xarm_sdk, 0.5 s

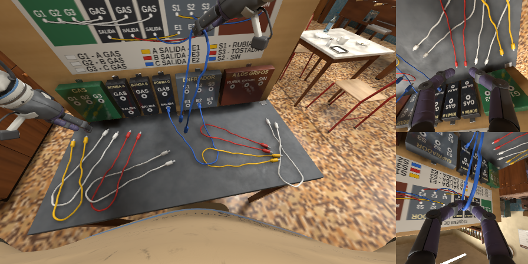R 462 -7 458, 58 57 -58, -70 71 0, 0, tips 0 -4 145, 0 5 147. L 339 364 244, 20 -4 -98, 17 99 0, 27, tips 0 22 146, 0 -22 147. Base. Head 0 54. Camera 92 2 568, 58 0 -81, 0 -100 0
right.set_servo_cartesian([461.8, -7.4, 458.1, -179.8, 54.5, -135.2])
right.set_gripper_position(0)
right.move_thumb(0.0, -4.1, 144.9)
right.move_index(0.0, 5.3, 146.6)
left.set_servo_cartesian([338.6, 363.8, 243.8, -179.8, 11.8, 170.2])
left.set_gripper_position(182)
left.move_thumb(0.0, 21.9, 146.0)
left.move_index(0.0, -21.7, 146.6)
base.move(0.0, 0.0, 0.0)
head.move(-0.1, 54.1)

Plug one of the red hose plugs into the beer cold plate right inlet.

right.set_servo_cartesian([401.6, 12.8, 439.2, -179.7, 47.6, -130.1])
right.set_gripper_position(4)
right.move_thumb(0.0, 22.9, 126.9)
right.move_index(0.0, -35.3, 113.9)
left.set_servo_cartesian([338.6, 363.6, 243.9, -179.8, 11.8, 170.2])
left.move_thumb(0.0, 22.6, 145.7)
left.move_index(0.0, -21.3, 146.0)
base.move(0.0, 0.2, 0.0)
head.move(-0.1, 54.0)
